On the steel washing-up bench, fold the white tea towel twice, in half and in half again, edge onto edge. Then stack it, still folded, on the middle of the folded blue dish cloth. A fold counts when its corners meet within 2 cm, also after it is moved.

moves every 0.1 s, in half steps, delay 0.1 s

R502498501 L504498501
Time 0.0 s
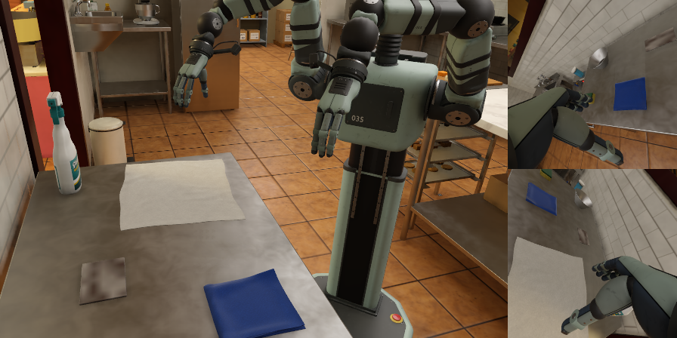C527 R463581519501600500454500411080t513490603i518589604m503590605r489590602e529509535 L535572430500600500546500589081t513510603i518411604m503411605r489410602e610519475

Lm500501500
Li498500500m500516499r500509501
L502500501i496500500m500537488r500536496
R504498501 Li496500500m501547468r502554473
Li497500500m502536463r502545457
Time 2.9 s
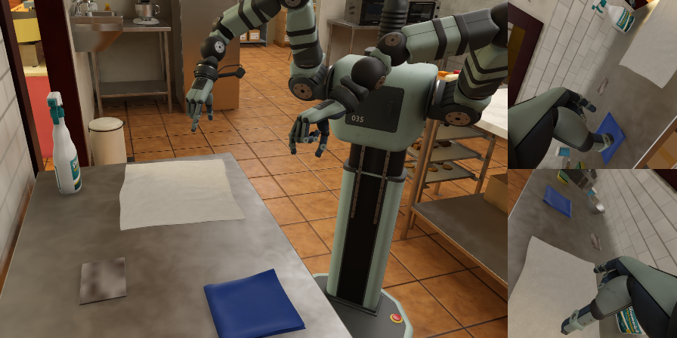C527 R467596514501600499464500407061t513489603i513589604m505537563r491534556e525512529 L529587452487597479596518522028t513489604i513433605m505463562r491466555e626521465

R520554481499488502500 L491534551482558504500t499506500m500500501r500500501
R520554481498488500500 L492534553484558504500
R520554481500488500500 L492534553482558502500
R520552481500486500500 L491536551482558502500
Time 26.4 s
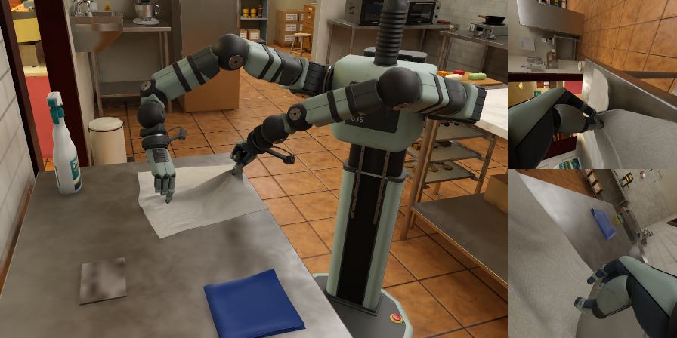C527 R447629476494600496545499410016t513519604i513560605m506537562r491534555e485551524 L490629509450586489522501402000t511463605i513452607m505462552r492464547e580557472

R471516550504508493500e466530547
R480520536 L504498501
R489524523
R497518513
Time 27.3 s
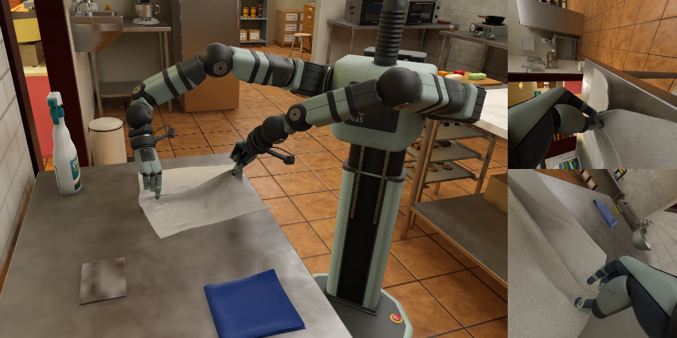C527 R439635488500600499539499408016t513519604i513560605m506537562r491534555e477558534 L490629509450586489522501402000t511463605i513452607m505462552r492464547e580557472

R504512501
R505520503
R505522503
R505522503
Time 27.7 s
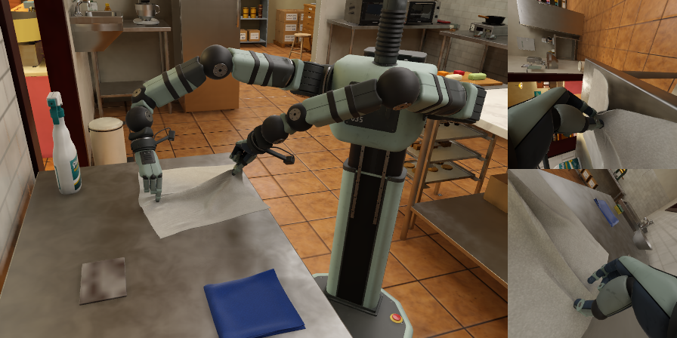C527 R439638488500600499539499408020t512517604i513562605m506537562r491534555e476560534 L490629509450586489522501402000t511463605i513452607m505462552r492464547e580557472

R505516503500502500500
R505512503
hold
Rt501501501
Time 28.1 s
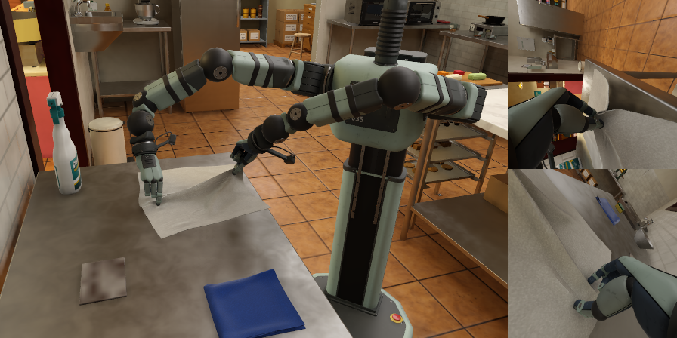C527 R439640488500600499539499408021t512516604i513561605m506537562r491534555e476561534 L490629509449586489522501402000t511463605i513452607m505462552r492464547e580557472

hold
Rt501502501i499501501
hold
Rt502502500i500501500
Rt502502500
Ri500502500
hold
R503510503502500500500
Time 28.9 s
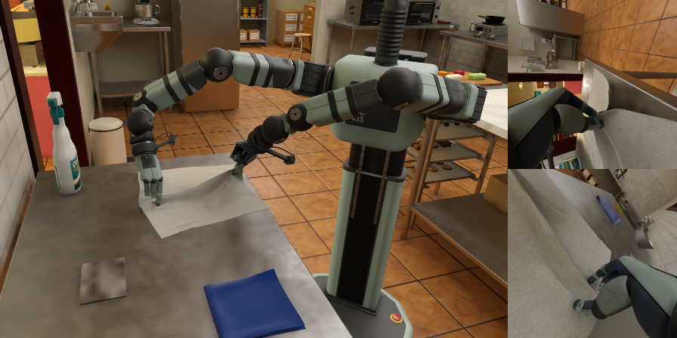C527 R439640488500600499539499408021t512516605i513562605m506537562r491534555e476561534 L490629509450586489522501402000t511463605i513452607m505462552r492464547e580557472

Rt501504500i500497500
Rt501505499i501495499
Rt501510498i501490498m500500498r500500498
R503508505t501515497i502485497m500500497
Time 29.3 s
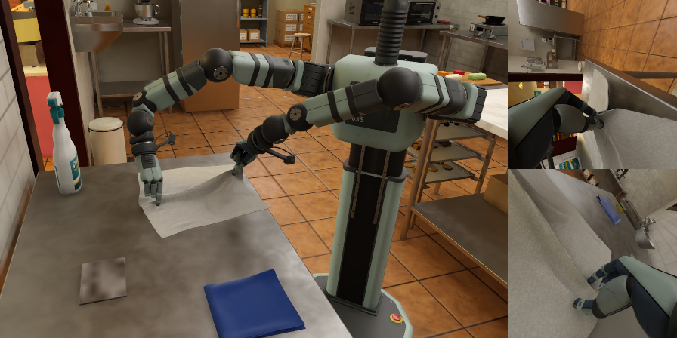C527 R439640488500600500539500408017t513519604i513560605m506537562r491534555e476561534 L490629509450586489522501402000t511463605i513452607m505462552r492464547e580557472

Rr500500497
R505508503t501510498i501492498m500500497
Rt500506499i500494499m500500497r500500498
R505506503t500505499r500500498
